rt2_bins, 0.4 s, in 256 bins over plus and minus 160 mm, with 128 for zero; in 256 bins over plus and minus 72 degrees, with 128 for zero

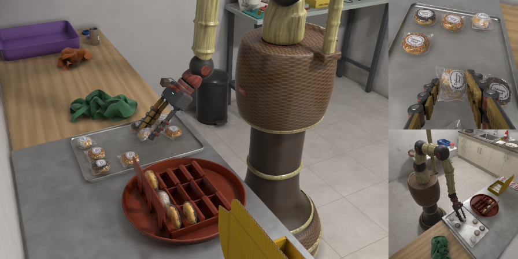R 627 101 47, 69 -3 -72, 11 -98 16, 44. Base. Camera 980 1226 778, -36 -77 -53, -91 43 -1

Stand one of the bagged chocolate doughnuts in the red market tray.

0 122 161 158 128 128 135 170 128 128 128
